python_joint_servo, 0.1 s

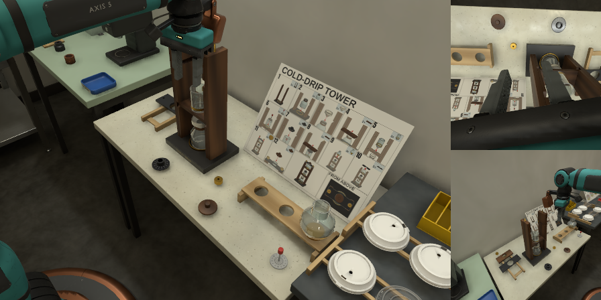R joints 18 -7 96 1 93 -15, 554 -155 365, -3 3 -100, 5 100 3, 42. Base. Camera -48 -600 804, 65 37 -67, 50 -87 0
arm.servo_j([0.314, -0.118, 1.672, 0.025, 1.619, -0.267])
arm.gripper.move(0.042)
base.move(0.000, 0.000, 0.000)

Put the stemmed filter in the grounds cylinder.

arm.servo_j([0.429, -0.139, 1.742, 0.013, 1.538, -0.478])
arm.gripper.move(0.036)
